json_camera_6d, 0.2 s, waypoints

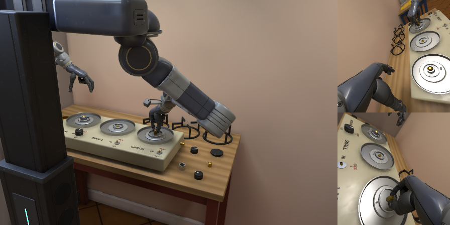R -59 77 1215, -3 93 37, -50 -33 80, 3, tips 14 34 124, 18 59 126, 7 44 65, -10 40 58, -21 40 52. L -474 -122 1422, -3 93 37, -99 3 -15, 93, tips 15 7 124, 24 -101 125, 6 -101 126, -10 -40 66, -21 -39 59. Base. Camera 637, 3 -93 -37
{"right": {"position": [-0.059, 0.077, 1.215], "rotation": [-0.868, 0.155, -0.472, -0.495, -0.332, 0.803], "gripper": 0.003, "thumb": [0.014, 0.034, 0.124], "index": [0.018, 0.059, 0.126], "middle": [0.007, 0.044, 0.065], "ring": [-0.010, 0.040, 0.058], "little": [-0.021, 0.040, 0.052]}, "left": {"position": [-0.474, -0.122, 1.422], "rotation": [0.149, 0.369, -0.918, -0.988, 0.026, -0.150], "gripper": 0.093, "thumb": [0.015, 0.007, 0.124], "index": [0.024, -0.101, 0.125], "middle": [0.006, -0.101, 0.126], "ring": [-0.010, -0.040, 0.066], "little": [-0.021, -0.039, 0.059]}, "base": [0.000, 0.000, 0.000]}

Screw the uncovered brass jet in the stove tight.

{"right": {"position": [-0.060, 0.078, 1.215], "rotation": [-0.994, 0.018, -0.110, -0.109, -0.367, 0.924], "gripper": 0.000, "thumb": [0.019, 0.052, 0.118], "index": [0.019, 0.039, 0.117], "middle": [0.007, 0.044, 0.064], "ring": [-0.010, 0.040, 0.057], "little": [-0.021, 0.040, 0.051]}, "left": {"position": [-0.474, -0.122, 1.421], "rotation": [0.149, 0.370, -0.917, -0.988, 0.026, -0.150], "gripper": 0.093, "thumb": [0.015, 0.008, 0.125], "index": [0.024, -0.101, 0.125], "middle": [0.006, -0.101, 0.126], "ring": [-0.010, -0.040, 0.066], "little": [-0.021, -0.040, 0.059]}, "base": [0.000, 0.000, 0.000]}
